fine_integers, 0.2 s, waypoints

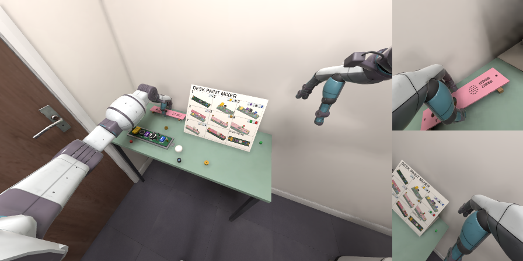R 616 -319 369, 0 0 -100, 100 0 0, 119, tips 21 -14 152, 30 130 154, 6 130 155. L 905 341 25, 0 1 -100, -97 23 0, 32, tips 22 -22 153, 22 -94 154, 9 -54 89. Base. Head 9 48. Camera 192 12 646, 66 11 -74, 16 -99 0
61608,-31854,36895,22209,22200,-38,11900,2126,-1357,15191,2995,12958,15361,573,13027,15451,90504,34085,2507,-19473,24501,136,3193,2165,-2175,15312,2200,-9412,15423,896,-5402,8858,0,0,0,1576,8320

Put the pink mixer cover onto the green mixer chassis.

61599,-31859,36897,22209,22199,-36,11900,2124,-1353,15192,2996,12954,15362,572,13023,15453,90423,33954,4607,-19393,24619,17,1732,2360,-4544,14906,2497,-7128,15023,895,-5404,8541,8,19,0,1560,8327
